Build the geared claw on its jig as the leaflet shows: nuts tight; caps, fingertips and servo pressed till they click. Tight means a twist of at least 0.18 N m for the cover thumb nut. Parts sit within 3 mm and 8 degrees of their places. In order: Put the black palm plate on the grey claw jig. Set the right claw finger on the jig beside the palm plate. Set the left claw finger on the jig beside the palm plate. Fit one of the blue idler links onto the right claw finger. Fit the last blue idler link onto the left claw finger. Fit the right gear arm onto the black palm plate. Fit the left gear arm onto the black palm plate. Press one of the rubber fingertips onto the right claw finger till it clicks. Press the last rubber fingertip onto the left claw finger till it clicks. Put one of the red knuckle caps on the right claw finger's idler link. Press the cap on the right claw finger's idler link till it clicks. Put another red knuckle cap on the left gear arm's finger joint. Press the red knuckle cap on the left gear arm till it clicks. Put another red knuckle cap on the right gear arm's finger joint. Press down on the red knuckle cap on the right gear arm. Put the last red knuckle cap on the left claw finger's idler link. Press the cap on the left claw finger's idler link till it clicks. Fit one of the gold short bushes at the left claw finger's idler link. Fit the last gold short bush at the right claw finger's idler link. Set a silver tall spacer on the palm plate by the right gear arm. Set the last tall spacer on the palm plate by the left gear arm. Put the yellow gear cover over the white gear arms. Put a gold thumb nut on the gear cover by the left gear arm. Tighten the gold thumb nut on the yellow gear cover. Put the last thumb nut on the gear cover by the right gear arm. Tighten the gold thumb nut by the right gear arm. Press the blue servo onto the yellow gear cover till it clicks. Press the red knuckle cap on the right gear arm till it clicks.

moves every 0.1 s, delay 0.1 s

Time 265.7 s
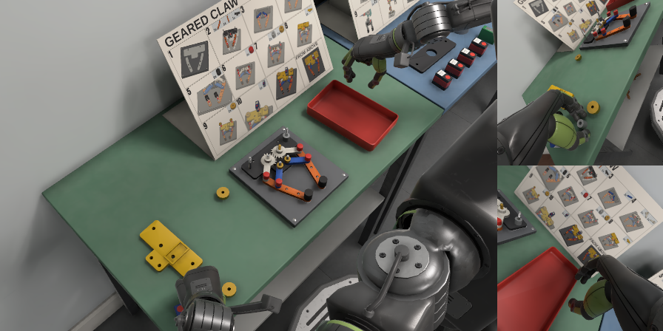C555 R563710456500600500413499549036t515521624i523572626m507572625r490540566l479539560e657638447 L479726325500600500526500403019t515471625i524437625m506437625r490460566l478461560e490636239

Lt500494500i500505500m500505500
Lt500493499i500505500m500505500
R500500500 Lt500492499i500506500m500505500
Lt500497499i500506500m500500499
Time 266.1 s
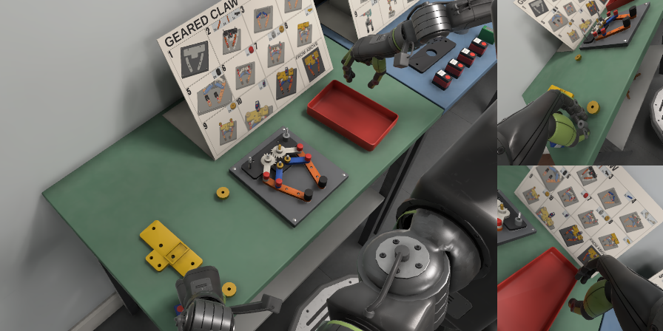C555 R563710456500600500413499549036t515521624i523572626m507572625r490540566l479539560e657638447 L479726325500600500526500403011t515468625i524443626m506442626r490460566l478461560e490636239

Lt500496499i500503500m500502499
Lt500490497i499502498m500505498r500500499l501500499
Lt501484495i498504497m500508497r500500497l501500497
Lt501480493i498506497m499509496
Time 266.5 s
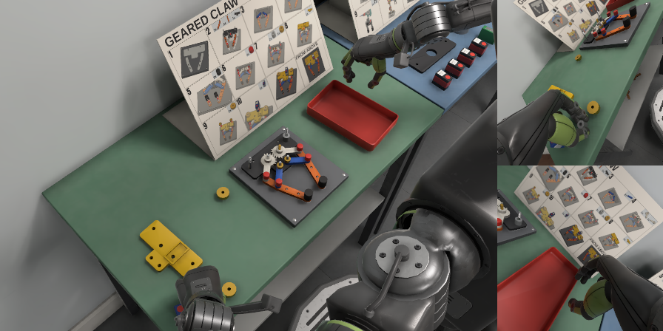C555 R563710456500600500413499549036t515521624i523572626m507572625r490540566l479539560e657638447 L479726325500600500526500403008t515467625i524446626m506443626r490460566l479461560e490636239

Lr500500497l501500497
Lt501483494r500500497l501500497
hold
Lr500500497l500500498
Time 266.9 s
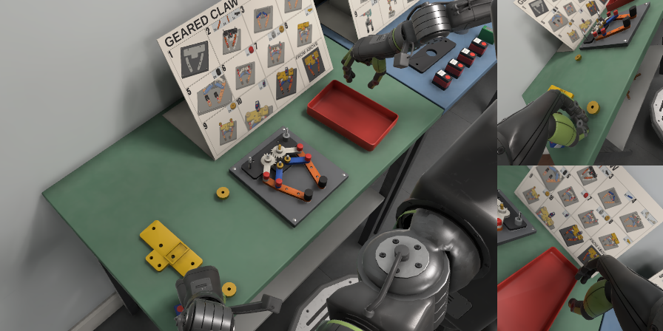C555 R563710456500600500413499550036t515521624i523572626m507572625r490540566l479539560e657638447 L479726325500600500526500403005t516465624i523447625m505443626r490460562l479461556e490636239

Lt500484495l500500498
L500494501r500499497l500500498
L500484504500499500500
L504478514t499489496i499502499m500508496r500499498l500499498
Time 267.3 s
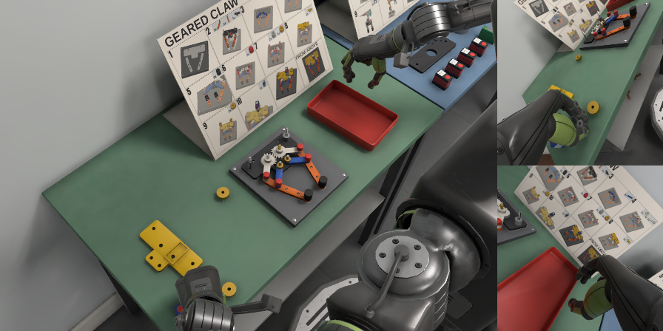C555 R563710456500600500413499550036t515521624i523572626m507572625r490540566l479539560e657638447 L479725325500600500526500403005t516465624i523447625m505442626r490460559l479461553e491635239

L508479529500498500500r500499498
L511484540500497501500l500499499
L511489545500497501500r499499499l500499499
L511492546500497501500
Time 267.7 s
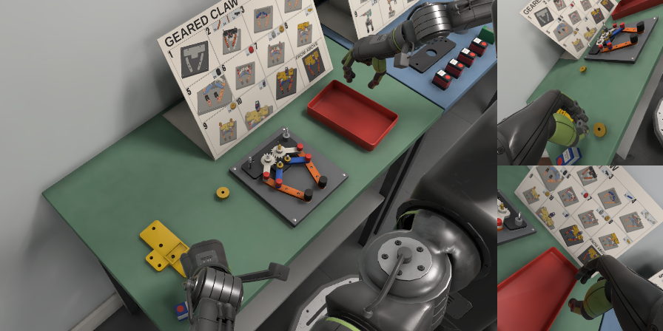C555 R563710456500600500413499550036t515521624i523572626m507572625r490540566l479539560e657638447 L482717337499600500529500404005t516465624i523446625m505442626r490459557l478460552e485637244

L512494545500497501500
L512494545501497501500t498489497r500498499l500499500
L512493545501497501500e476509556
L513493545500498501500e479505558
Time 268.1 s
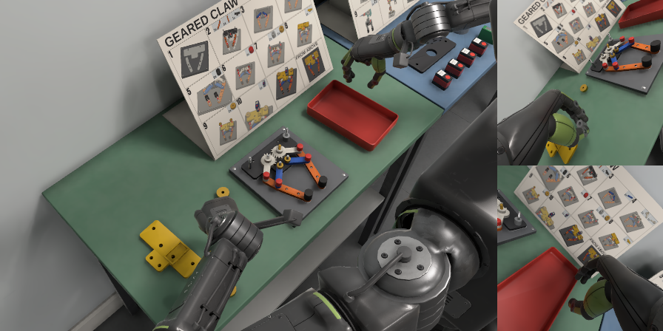C555 R563710456500600500413500550036t515521624i523572626m507572625r490540566l479539560e657638447 L487713360498600501534501406006t515465624i523446625m505442626r490457556l478459551e468644271

L512493546500498501500
L512494545500497501500
L512493545501497501500
L512493544501497501500
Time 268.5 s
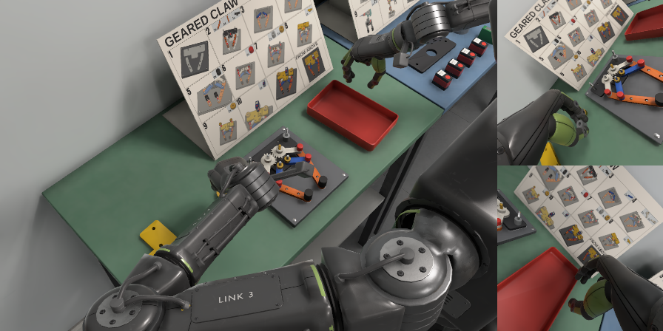C555 R563710456500600500413500550036t515521624i523572626m507572625r490540566l479539560e657638447 L492711378497600500537501407006t515465625i523447625m505442626r490457556l478458551e463646290

L512493543501497502500
L511494537501497501500e505500544
L508495528
L504497516500499501500t499488496m500509496
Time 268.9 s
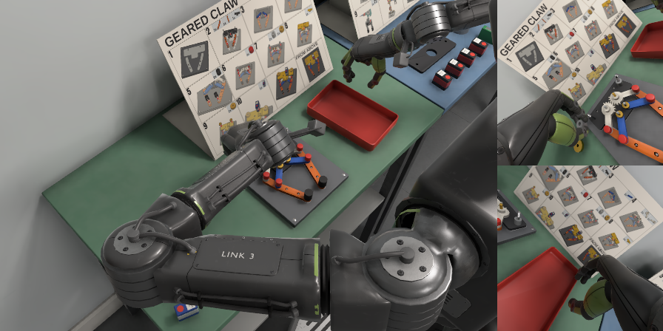C555 R563710456500600500413500550036t515521624i523572626m507572625r490540566l479539560e657638447 L497708399496600501542502409006t515465625i523447625m506442626r490457556l478458551e464647315

L502498506
L500498500501500500500
hold
hold
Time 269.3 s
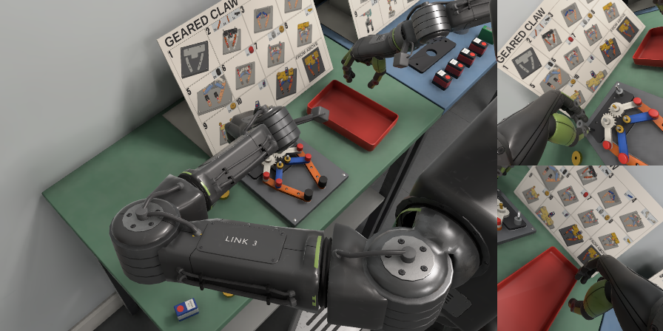C555 R563710456500600500413500550036t515521624i523572626m507572625r490540566l479539560e657638447 L498708402496600501542503409006t515465625i523447625m506442626r490457556l478458551e465648317

hold
hold
L500500498
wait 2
L500499498
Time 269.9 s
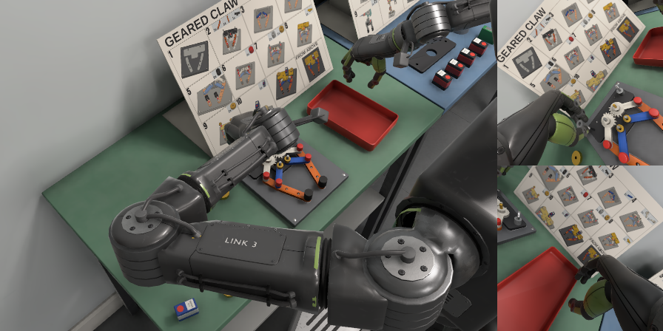C555 R563710456500600500413500550036t515521624i523572626m507572625r490540566l479539560e657638447 L498708401496600501542503409006t515465624i523447625m506442626r490457556l478458551e465648317

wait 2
L499500499
L498502498
L498503498
L499502499m500510495
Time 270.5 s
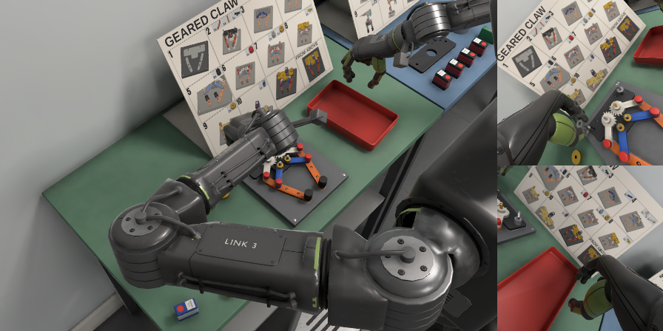C555 R563710456500600500413500550036t515521624i523572626m507572625r490540566l479539560e657638447 L497709401496600501542503409006t515465624i523447625m506442626r490457556l478458551e465648316

L500502499
L501502499
L500503499
L500503499
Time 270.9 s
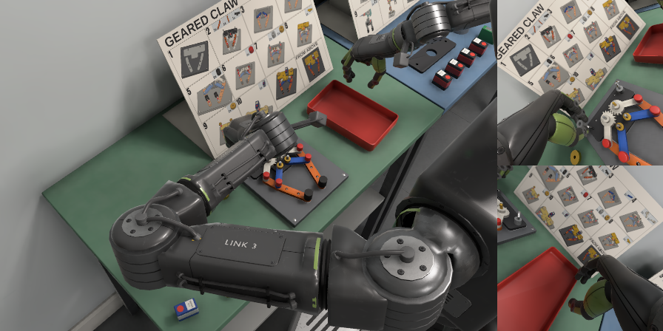C555 R563710456500600500413500550036t515521624i523572626m507572625r490540566l479539560e657638447 L497710401496600501542503409006t515465625i523447625m506442626r490457556l478458551e465649316

hold
hold
hold
L500504498
L500508498i500502500
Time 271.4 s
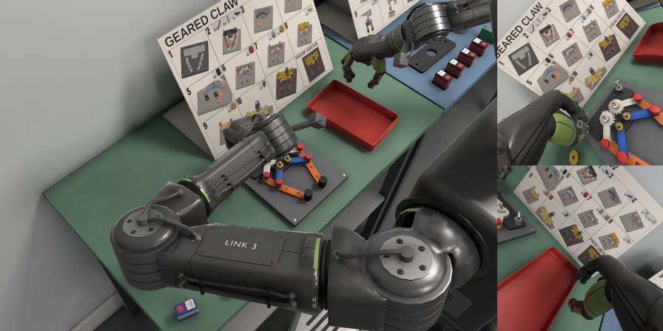C555 R563710456500600500413500550036t515521624i523572626m507572625r490540566l479539560e657638447 L497711401496600501542503409006t515465625i523447625m506442626r490457556l478458551e465650316

L500508499
L500506499
hold
hold
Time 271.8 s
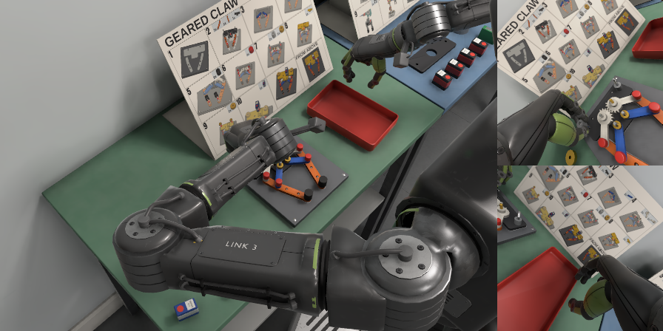C555 R563710456500600500413500550036t515521624i523572626m507572625r490540566l479539560e657638447 L497714401496600501542503409006t515465625i524447625m506442626r490457556l478458551e465652316

hold
L500504499t499486496m499511495
L500508498i499502499
L500510498
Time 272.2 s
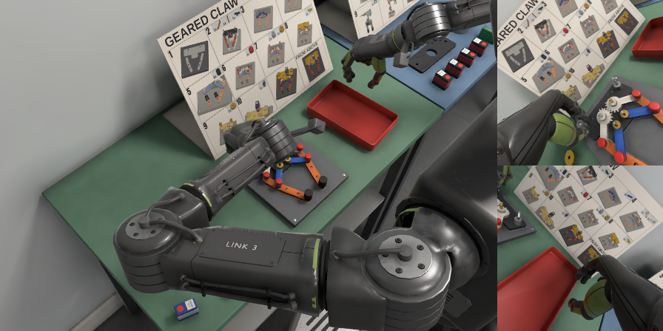C555 R563710456500600500413500550036t515521624i523572626m507572625r490540566l479539560e657638447 L497715401496600501542503409006t515465625i524447625m506442626r490457556l478458551e466652316

L500509499t499486495m500512494
L500505499i500503499
Lt499485495
hold
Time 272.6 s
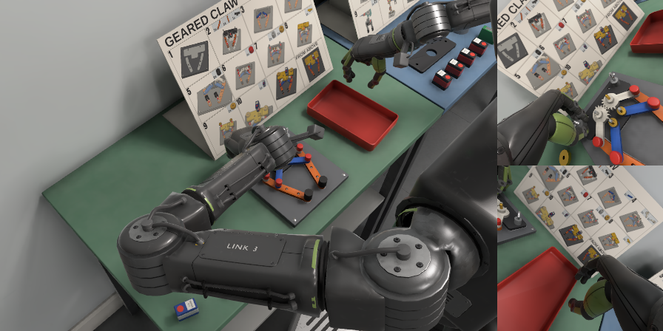C555 R563710456500600500413500550036t515521624i523572626m507572625r490540566l479539560e657638447 L497719401496600501542503409005t515465625i524447625m505442626r490457556l478458551e466655316

hold
Lt499492497i499501499m500506497
Lt500501500i500499500m500501500
Lt500502500i500498500m500498500
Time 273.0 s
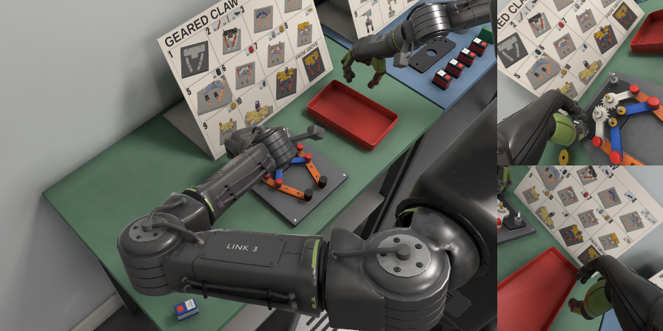C555 R563710456500600500413500549036t515521624i523572626m507572625r490540566l479539560e657638447 L497719401496600501542503409006t515465625i524447625m505442626r490457556l478458551e466655316

Lt500504500i500496500m500496500
Lt500507499i500489500m500492499r500501502l500501501
Li500489500r500504504l501503503
Lt500503500i500493501m501497500r500501505l500501504
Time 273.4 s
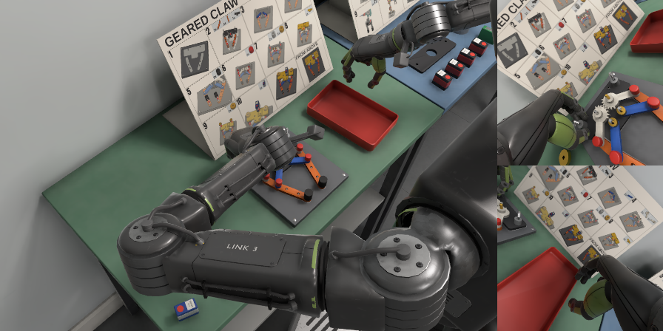C555 R563710456500600500413500550036t515521624i523572626m507572625r490540566l479539560e657638447 L497719401496600501542503409018t515471624i524439625m505436625r490457557l478459551e466655316

Lr500501503l501501503
Lt500499500r500499505l500499504
Lt500499500l501501504
Ll501501504
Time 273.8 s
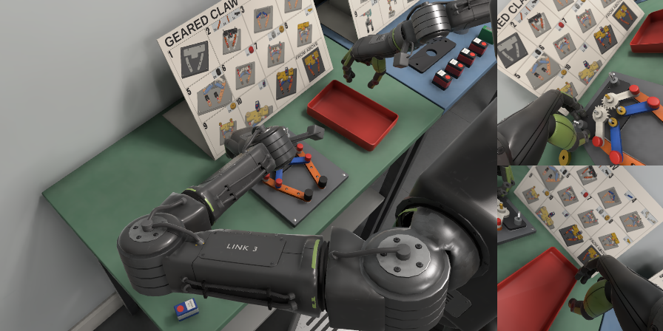C555 R563710456500600500413500550036t515521624i523572626m507572625r490540566l479539560e657638447 L497719401496600501542503409023t515472624i524435626m506434626r490459563l478460557e466655316

Lr500500502
hold
L500492499t500512500i500488500m500489500r500501501e498492501
L499480499t500524500i500476500m500477500r500501501
L495474495500503500500t500529500i500471500m500472500
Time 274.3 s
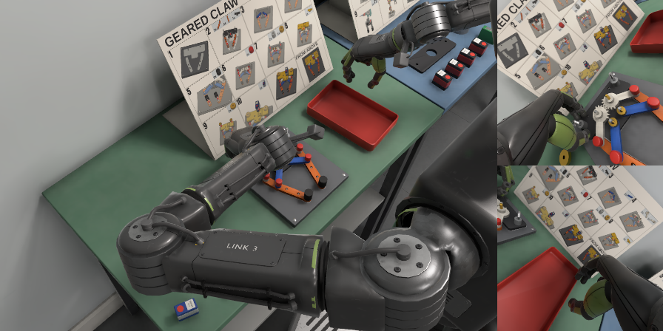C555 R563710456500600500413500550036t515521624i523572626m507572625r490540566l479539560e657638447 L497718401496600501542503409027t515474624i524432626m506432626r490459565l479461560e466653316

L489478486500508500500t500521500i500480499m500479499
L481487476500515499500
L472497466499522498500
L468502463500524498500
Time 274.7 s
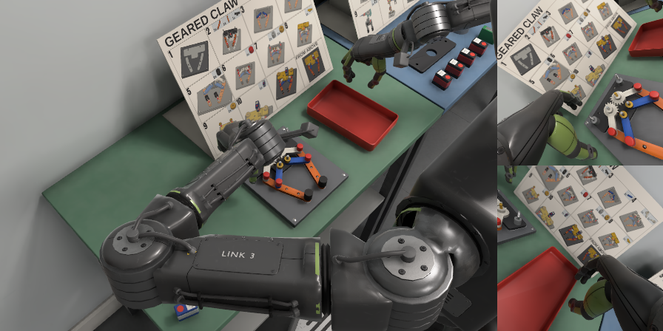C555 R563710456500600500413500550036t515521624i523572626m507572625r490540566l479539560e657638447 L491710394496600501526502403085t515504625i524403625m507403625r490460566l479461560e462644300

L470503465500522499500e501478456
L472503468500521499500e502475466
L474502472500519499500e503483472
L476502473500518499500
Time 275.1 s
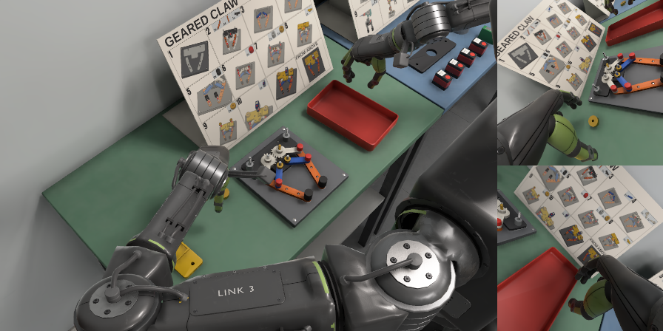C555 R563710456500600500413500550036t515521624i523572626m507572625r490540566l479539560e657638447 L480711380498600502496502400086t515504625i524403625m507402625r490460566l479461560e463637286

L477502473500518499500
L475503472500519500500e507514478
L474503470499521500500
L473506466499522499500
